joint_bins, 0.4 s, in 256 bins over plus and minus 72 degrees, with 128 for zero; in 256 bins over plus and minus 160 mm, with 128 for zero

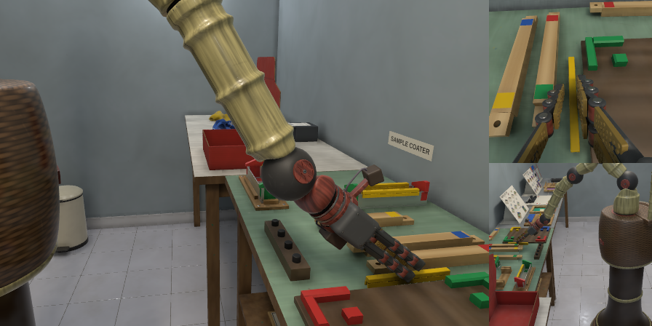R joints 42 45 71 32 139 24 26, 676 -481 39, 73 -29 -62, -38 -93 0, 19. Torso joints 412. Base. Camera 135 -795 374, 53 80 -27, 84 -55 1

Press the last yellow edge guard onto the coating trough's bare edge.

128 130 127 127 128 128 128 0 128 128 128 128
